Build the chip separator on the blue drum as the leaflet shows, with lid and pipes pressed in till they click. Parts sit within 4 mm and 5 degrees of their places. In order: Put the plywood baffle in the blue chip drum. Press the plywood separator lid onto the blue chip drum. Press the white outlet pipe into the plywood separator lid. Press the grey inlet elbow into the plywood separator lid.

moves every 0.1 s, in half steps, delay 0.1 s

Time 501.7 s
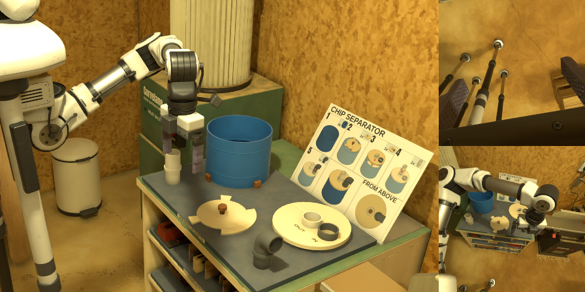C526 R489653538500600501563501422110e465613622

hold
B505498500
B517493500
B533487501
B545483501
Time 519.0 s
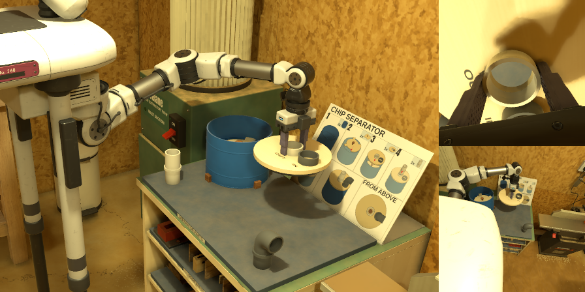C526 R564680615500600500584499555059e484632651

R441476591
R440486593
R440494595
R440496595
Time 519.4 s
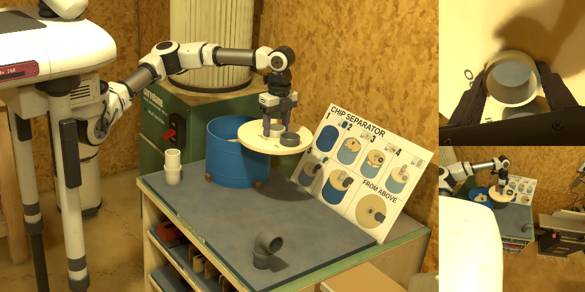C526 R551676633500600500584500555059e470630662

R440498595
R440496593
R442496593
R442498593
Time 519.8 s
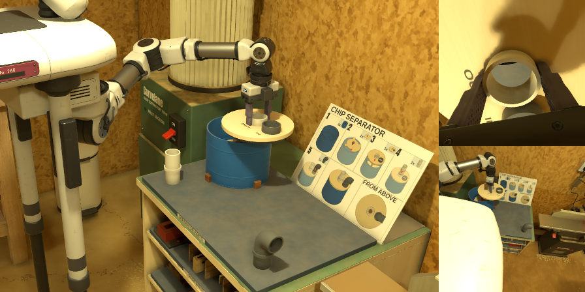C526 R539675652500600500584500555059e454631671

R445506588
R452516576
R469524548
R484528524
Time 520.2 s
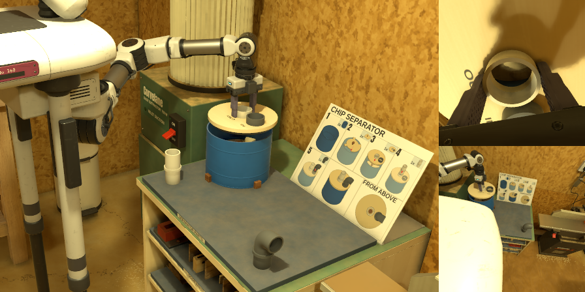C526 R529678669500600500584500555059e441633676

R495518507
R498506502
hold
hold
R502498498
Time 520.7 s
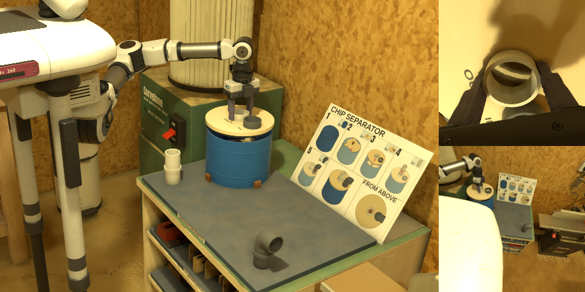C526 R527681670500600500584500555059e439635677

R502500498
R502506498
R500510500
R500514500
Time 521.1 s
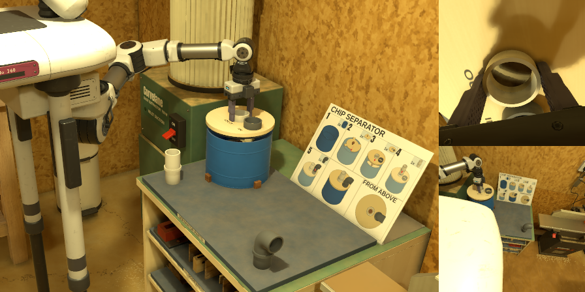C526 R528682670500600500584500555059e439635677

R500516500
hold
hold
hold
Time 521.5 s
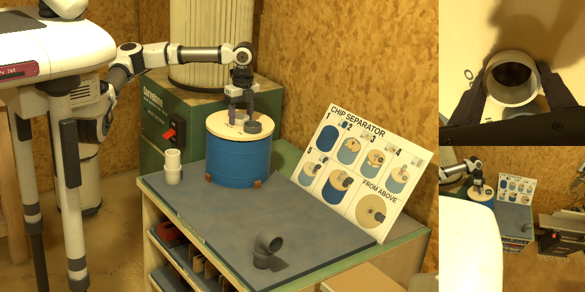C526 R528685670500600500584500555059e439636677

hold
R500498500
R500504500
R500514500
R498522500
R498524500
